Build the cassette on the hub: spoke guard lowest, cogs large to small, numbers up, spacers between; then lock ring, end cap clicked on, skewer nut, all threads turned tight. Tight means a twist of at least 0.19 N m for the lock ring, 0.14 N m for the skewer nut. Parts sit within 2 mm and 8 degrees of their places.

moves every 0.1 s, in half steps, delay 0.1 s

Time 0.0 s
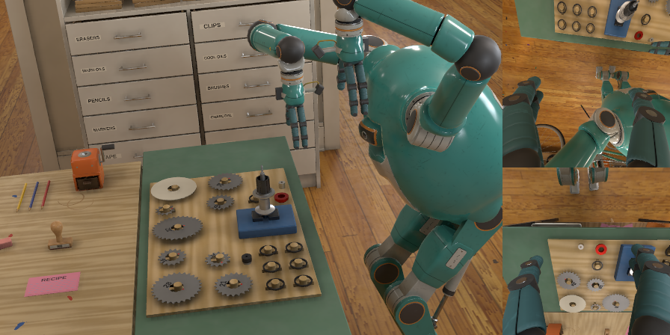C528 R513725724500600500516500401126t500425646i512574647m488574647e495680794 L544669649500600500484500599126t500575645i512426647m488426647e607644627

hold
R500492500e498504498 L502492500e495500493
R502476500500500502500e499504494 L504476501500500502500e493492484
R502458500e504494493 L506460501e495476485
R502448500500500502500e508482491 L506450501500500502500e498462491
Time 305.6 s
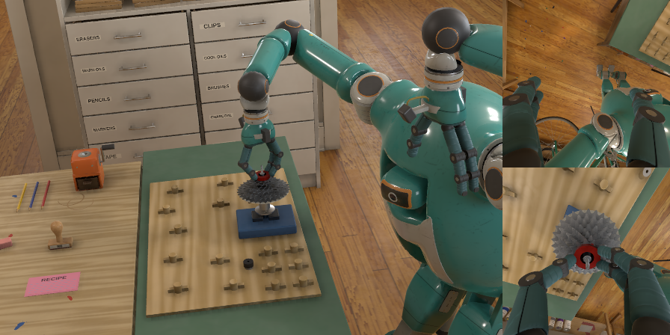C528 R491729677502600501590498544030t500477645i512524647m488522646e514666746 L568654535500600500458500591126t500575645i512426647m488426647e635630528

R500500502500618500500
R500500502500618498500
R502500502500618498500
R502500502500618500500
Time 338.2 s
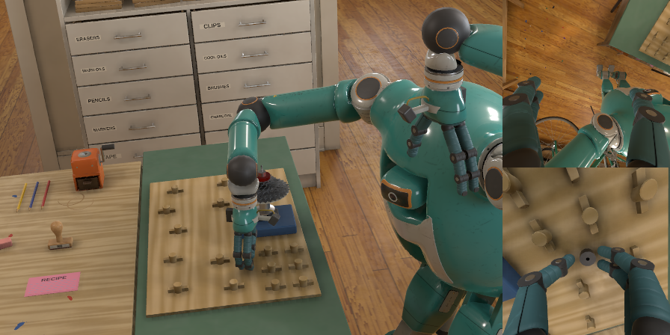C528 R479764633498600494476494403033t500474645i512524646m488524647e487705710 L568654535500600500458500591126t500575645i512426647m488426647e635630528

R500510500
R500510500
R500500500
hold
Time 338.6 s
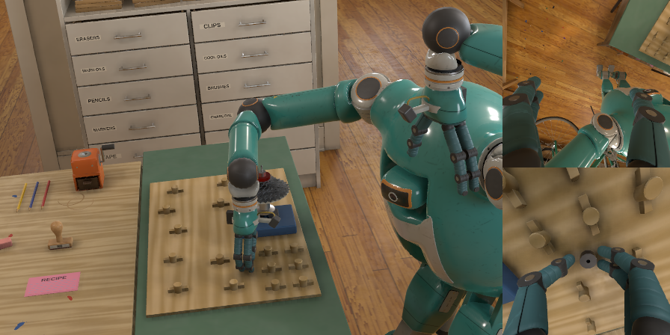C528 R479765633498600494476494403033t500475645i512524646m488524647e487706710 L568654535500600500458500591126t500575645i512426647m488426647e635630528

hold
hold
hold
hold
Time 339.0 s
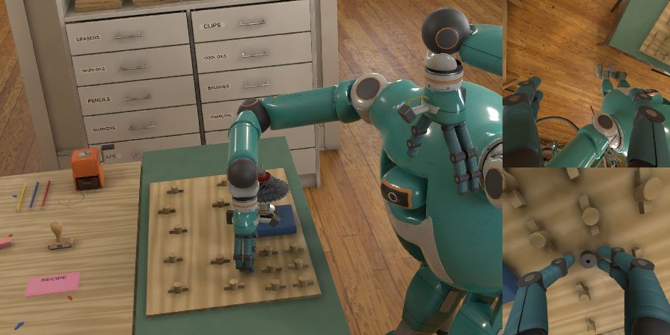C528 R479765633498600494476494403033t500474645i512524646m488524647e487706710 L568654535500600500458500591126t500575645i512426647m488426647e635630528

R500498500m500499500
R500496500t500504499i500497499m500496499
Rt500509497i500494498m500493498
R500498500t500514496i500489498m500489497
Rt500504501i500495501m500496501
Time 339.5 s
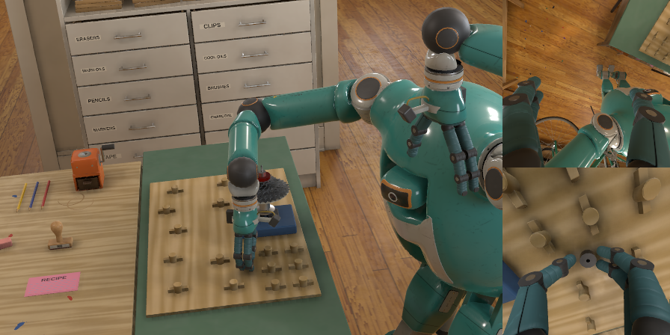C528 R479764633498600494476494403027t500478644i512522646m488521646e487706710 L568654535500600500458500591126t500575645i512426647m488426647e635630528

Rt500495502i500500501m500503501
Rt500501500i500501500m500499500
Rt500508497i500496498m500494498
Rt500514495i500491497m500489497
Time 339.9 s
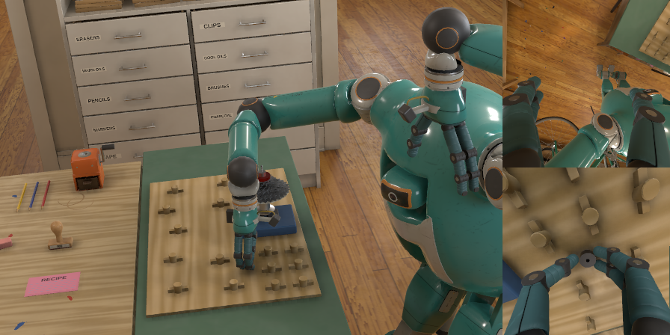C528 R479764633498600494476494403022t500480645i512518646m488519646e487706710 L568654535500600500458500591126t500575645i512426647m488426647e635630528

hold
Ri500491498m500490497
Rt500511496m500489496
hold
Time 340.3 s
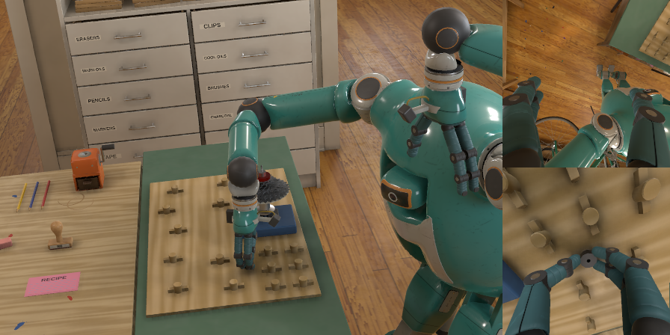C528 R479764633498600494476494403015t500484644i512516645m488517646e487706710 L568654535500600500458500591126t500575645i512426647m488426647e635630528

Ri500492497
hold
hold
R500484500
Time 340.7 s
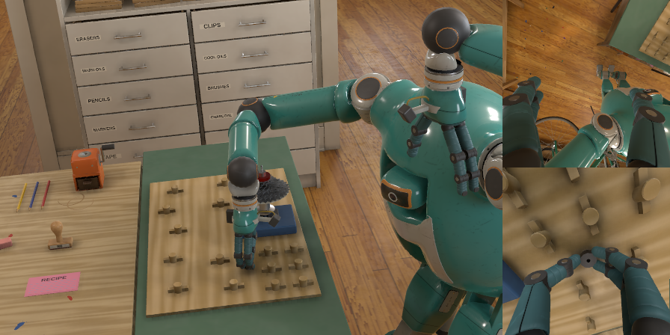C528 R479764633498600494476494403015t500484644i512516645m488516646e487706710 L568654535500600500458500591126t500575645i512426647m488426647e635630528

R500464500500494500500
R499440504500470500500
R502426511500444498500
R504424519500428498500
